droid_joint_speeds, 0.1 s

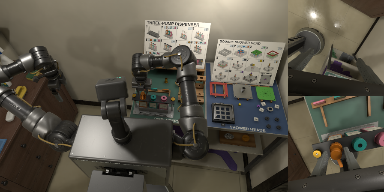R joints 108 -2 -114 91 -65 18 6, 503 -1 1019, 0 0 -100, -5 -100 0, 40. L joints 149 60 -132 128 -84 28 -113, 380 420 1166, 0 0 -100, 99 16 0, 110. Torso joints 798. Base. Camera -260 -150 2057, 58 11 -81, 11 -99 -6

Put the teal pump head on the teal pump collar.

[0.16, 0.03, 0.10, 0.04, -0.09, 0.14, 0.01, 0.63, 0.01, 0.01, 0.00, 0.01, 0.00, 0.00, 0.00, 0.00, 0.001, 0.000, 0.000, 0.00]
